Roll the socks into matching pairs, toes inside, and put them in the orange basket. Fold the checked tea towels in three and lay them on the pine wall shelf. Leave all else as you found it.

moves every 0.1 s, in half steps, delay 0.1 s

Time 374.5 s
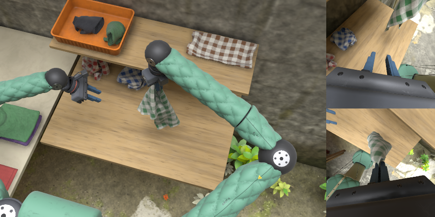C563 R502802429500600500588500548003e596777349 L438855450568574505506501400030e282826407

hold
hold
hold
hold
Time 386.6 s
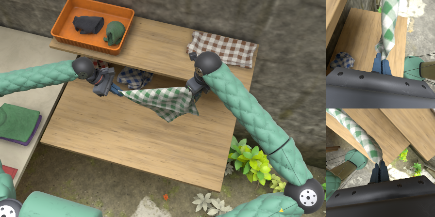C563 R539807425492599509579500561003e613784320 L463848450562578491472512405002e306823426

R529554518505494503500 L491462519518494526500
R525558522505494503500 L494460523519494528500e543440518
R524558524506492505500 L496460526519494530500
R522556525506492505500 L498456528519494530500
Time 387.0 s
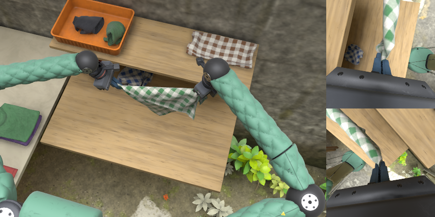C563 R546819430489599512576500565003e616791318 L461841455547588504473519406002e312811428

R520556523505494503500 L497458530519492528500
R513548521503494503500e500522515 L497462526515494523500
R507534517 L498472520512496517500
R500516508502498501500 L497482509
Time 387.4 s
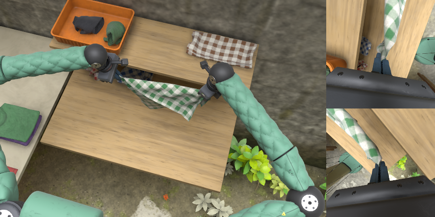C563 R550831435486598514573501569003e618797318 L462833461529594516473524407002e321799431

L496492501503498503500
hold
L498496499502500499500
hold
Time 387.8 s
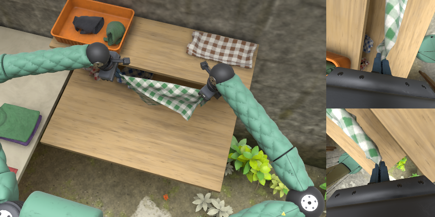C563 R550832436485598515572500569003e618798318 L461832462526595519473526407002e323796431

hold
hold
R496496499
R494494500 L497498497
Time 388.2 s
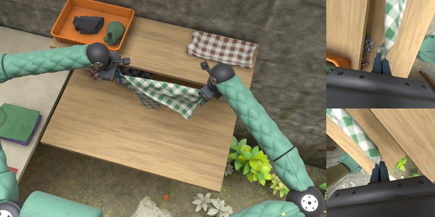C563 R550832436485598515573501569003e618798318 L462832462527595519473526407002e323796431

hold
hold
hold
hold
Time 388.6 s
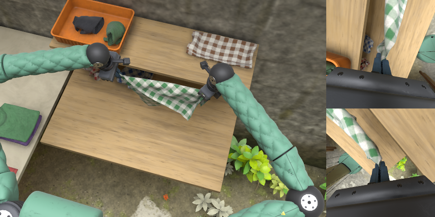C563 R550832436485598515573500569003e618798318 L462832462527595519473526407002e323796431

hold
hold
hold
hold
hold
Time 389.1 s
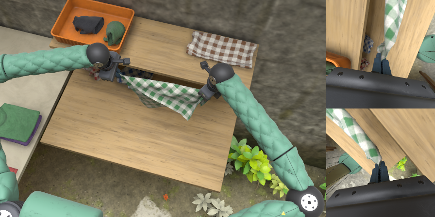C563 R550832436485598515573500569003e618798318 L462832462527595519473526407002e323796431

hold
hold
hold
hold
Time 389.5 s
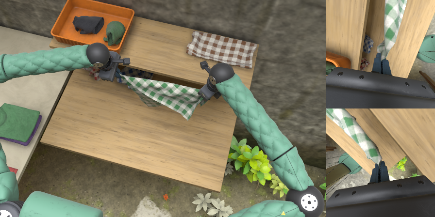C563 R550832436485598515573500569003e618798318 L462832462527595519473526407002e323796431

R499514504505498496500 L500512506504500499500
R504532511511498495500 L503530516510498499500
R507552515519498492500 L505554522515498500500e511522509
R507564515524498490500 L505564522519498500500
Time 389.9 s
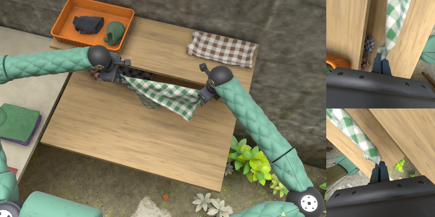C563 R550835437487598518572497569003e619800318 L462835464527594522473529408002e323798431

R505570511528496487500 L503568516521498500500
R504564507528496487500e510532484 L499564509520498498500
R498560499520496490500e507526489 L494562500516498499500
R492556488511496495500e505524494 L491558490511498501500
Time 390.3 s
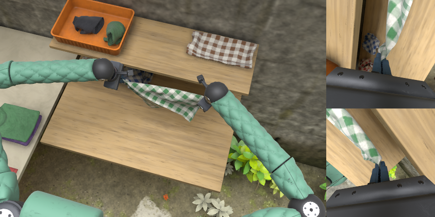C563 R552850440494593535569479569003e621806313 L463850467526590534474541412002e323803432

R489554470501496498500e506526492 L487554472503498503500
R483552453498496499500e506520486 L483554459
R480552441496496499500 L478550448497498503500
R476550436496496499500 L474552441497498505500
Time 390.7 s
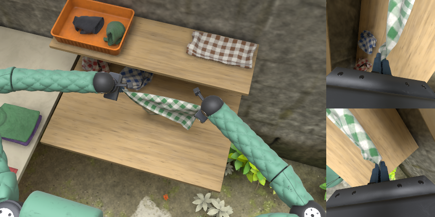C563 R550862435495592538567474570003e623811308 L461862463524589539475544414002e322807432

R476548441496496501500 L475550445e494520500
R479552446496496501500 L478554450499500502500
R480554450494496500500 L482554453499500502500
R480552450496496499500 L482556453
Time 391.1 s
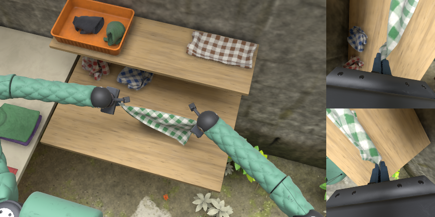C563 R546875421494593535565477573003e625815302 L456875450522590537475542413002e319812432

R481550451496496499500 L482554453501498502500
R479550450496496501500 L481554451
R478550450496496501500e501516491 L481554451501500502500e505526503
R481550451e503514489 L482552453501500502500
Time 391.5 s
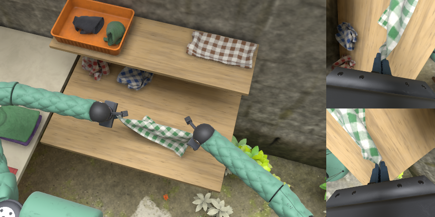C563 R542886411493594532563479575003e626820297 L453887441520590538475542413002e318818432

R481550451498496499500 L482554453502498501500
R481552451 L482556453502498501500
R480550454498496499500 L481554458504500501500
R480552454 L480556456508500500500
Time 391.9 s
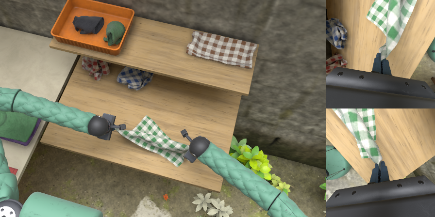C563 R539896403493595531561480576003e627823293 L450897433519590539475543413002e318824432

R479552452 L481556458510498499500
R482552453500498500500 L483556457510498499500e511542503
R482550455500496500500 L483554457508498500500
R483550457 L485554459508500500500
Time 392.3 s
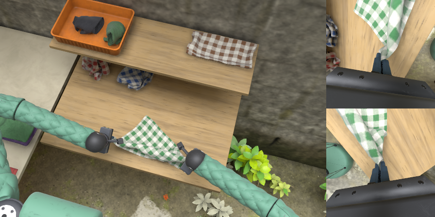C563 R535909392492595530560480578003e627828290 L446911423519587546476549416002e318833432

R485540465500498500500 L486544467508500500500
R488528474e497510505 L489532476506500500500
R493514485e500500506 L493516485
hold
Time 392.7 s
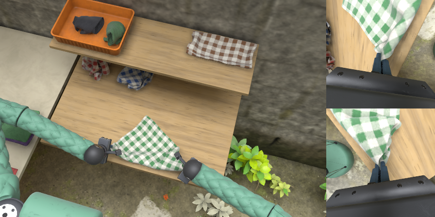C563 R533917385492595530559481579003e627831288 L444920416518585549476553419002e320841432

hold
hold
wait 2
L496498501
hold
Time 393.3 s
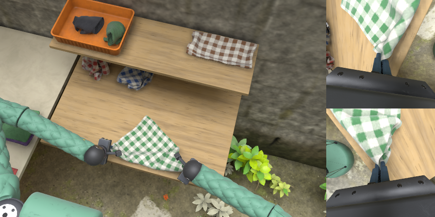C563 R533917385492595530559481579003e627831287 L444920416518585549476553419002e320842432

hold
hold
R498498499500500500519 L498498499502500499512
hold
hold
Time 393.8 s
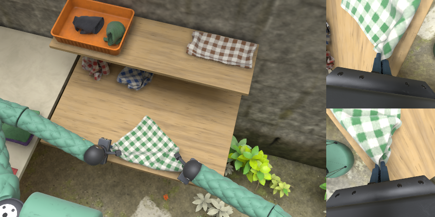C563 R533917385492595530559481579003e627831288 L444920416518585550476553419004e320842432

hold
hold
hold
hold
R503480491497496497504 L492492488492496500503
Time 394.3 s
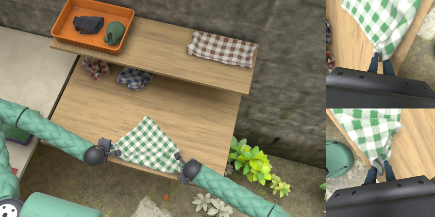C563 R533917385492595530559481579022e627831288 L444920416519585550476553419014e320842432

R509462483494490495509 L485488477485492500507
R509454481493484492500 L481482472479488500500e488486495
R503460489491478490500 L482482474475484501504e489484497
R491474511489472491500 L487482485479480498500e495486497
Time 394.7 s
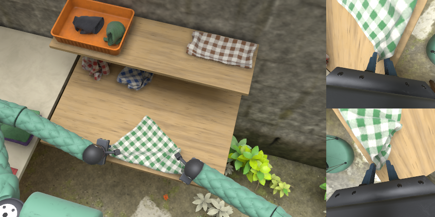C563 R534912383493596526553482583031e627828285 L442918413516589543480546413021e318840431

R477488534489468491504 L492484494482476497505e493498498
R461492556493466490500 L493484498485476498500e496500499
R448494570492466488500 L495484497487476498504
R439494581492464488500 L495484497487474498500
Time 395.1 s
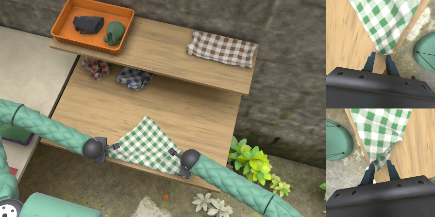C563 R530909389495598518532485593035e626825299 L440915411511594533495533406030e316839430

R436494591493464490504e453484654 L495486497487474498504e500502500
R436494593493466490500 L497490497487476498500e500504500
R438494590493466490500 L498492494487476498500e498504501
R440498585493466492500 L496494495487474498500
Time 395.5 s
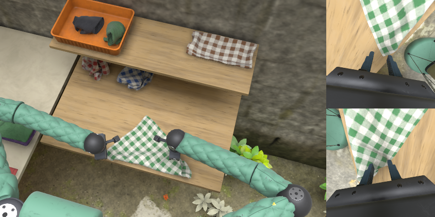C563 R519908405498599512509488599039e617822328 L439912411508596526511525404038e316839430

R449498578494466494500 L498494499487474498500
R451502573495466497500 L502498499487474500500
R451506573498468499500 L504500501490472501503
R452514575498466499500e443508580 L507500502490472501500
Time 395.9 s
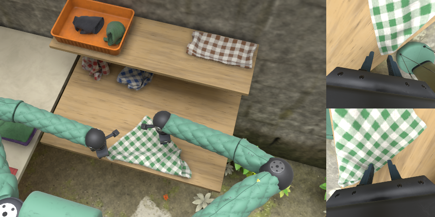C563 R508908423502600506484494598039e605820350 L439912411505598518529515406038e316840430

R454518575498466499500 L507502504489472499500
R456520574498466501500 L510504505487472500500
R453526573496466501500 L510508505487470500500
R457528572498468501500 L512506507490472501500
